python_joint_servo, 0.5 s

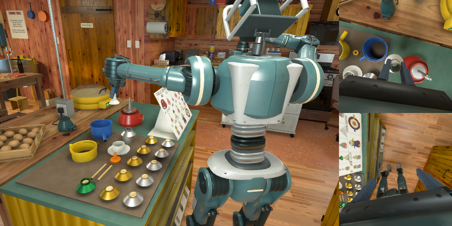R joints 119 37 -93 106 -63 98 -110, 395 -131 376, 0 0 -100, 0 -100 0, 110. L joints 103 70 -106 76 -104 81 72, 503 572 224, 14 31 -94, 91 -41 0, 26. Torso joints 483. Base. Camera -680 419 566, 92 -14 -36, -14 -99 3
right.servo_j([2.085, 0.654, -1.624, 1.846, -1.105, 1.709, -1.928])
right.gripper.move(0.110)
left.servo_j([1.806, 1.219, -1.858, 1.319, -1.808, 1.415, 1.265])
left.gripper.move(0.026)
torso.move(0.483)
base.move(0.000, 0.000, 0.000)

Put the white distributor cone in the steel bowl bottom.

left.servo_j([1.731, 0.840, -1.806, 0.960, -1.751, 1.429, 1.278])
left.gripper.move(0.021)
